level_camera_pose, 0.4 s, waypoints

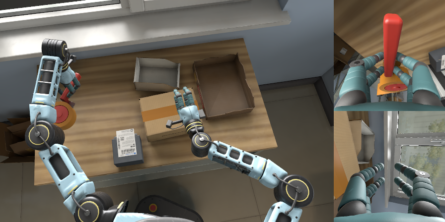R 56 900 412, -28 21 94, -6 -98 20, 22, tips 18 -19 132, 19 19 131, -19 19 131, -19 -19 131. L -404 979 464, -9 96 -26, 93 -1 -36, 15, tips 19 16 130, 19 -16 130, -19 -17 130, -19 14 131. Base. Camera 1156, 0 93 36, 100 0 0
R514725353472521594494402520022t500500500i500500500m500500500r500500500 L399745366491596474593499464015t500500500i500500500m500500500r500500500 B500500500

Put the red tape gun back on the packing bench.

R514725353472521594494402520021i500501500 L399744366490596473593499464001t501475487i499536477m499539475r499462473 B502527486
